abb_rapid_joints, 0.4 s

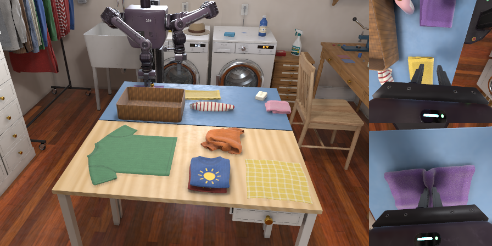R joints 110 -8 -126 86 -52 22 2, 448 71 19, 0 0 -100, -6 100 0, 9. L joints 131 53 -130 110 -77 20 52, 456 283 147, 0 0 -100, -100 -1 0, 34. Torso joints 664. Base. Camera 2287 490 870, -85 -8 -51, -10 100 0
T_ROB_R: MoveAbsJ [109.8,-8.3,-126.2,85.7,-52.0,21.9,1.9], vmax, fine, tool0;
T_ROB_R: g_MoveTo 9.4;
T_ROB_L: MoveAbsJ [131.1,52.6,-130.0,109.9,-76.7,19.9,51.7], vmax, fine, tool0;
T_ROB_L: g_MoveTo 33.7;
Set_torso [663.6];
Set_base [0.0,0.0,0.0];

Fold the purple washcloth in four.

T_ROB_R: MoveAbsJ [110.1,-8.2,-126.0,86.0,-52.2,22.1,2.0], vmax, fine, tool0;
T_ROB_R: g_MoveTo 6.8;
